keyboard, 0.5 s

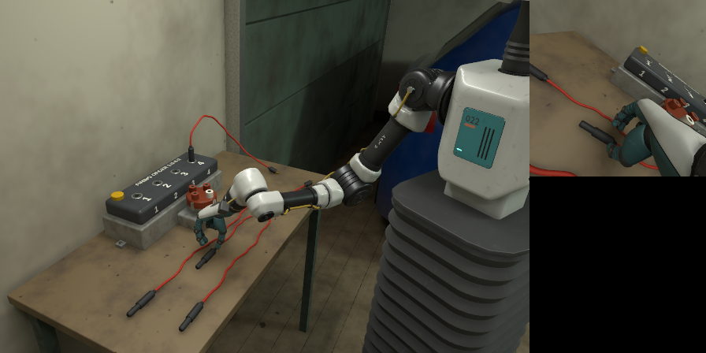R -131 701 928, -4 100 -9, -90 0 43, 29, tips 15 25 124, 23 69 126, 6 69 125, -10 40 66, -21 39 60. Base. Camera 1567, 1 47 88, 100 -3 0

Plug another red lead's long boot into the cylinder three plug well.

> a2 f22 s2
